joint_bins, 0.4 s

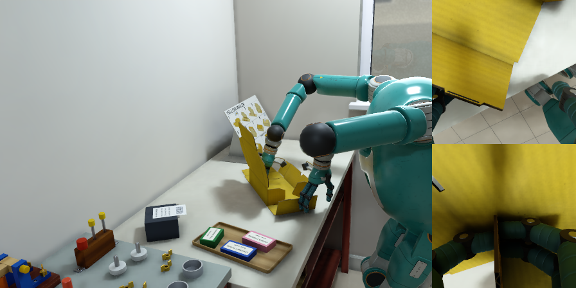R joints 96 54 -107 98 72 -44 -16, 536 -171 2, 31 8 -95, -3 100 8, 0, tips 0 -14 127, 12 2 126, -12 1 128. L joints 93 51 -95 134 67 -68 148, 311 83 42, 10 -10 -99, -75 -66 -1, 106, tips 0 62 146, 12 -62 146, -12 -60 147. Torso joints 467. Base. Camera 394 1382 693, 20 -93 -30, -98 -18 -7

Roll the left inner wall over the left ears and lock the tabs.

128 128 128 128 128 128 128 0 128 128 128 128 128 128 128 128 128 150 78 139 93 167 90 161 213 128 128 128 128 129 129 128 128 128 128 128 128 128
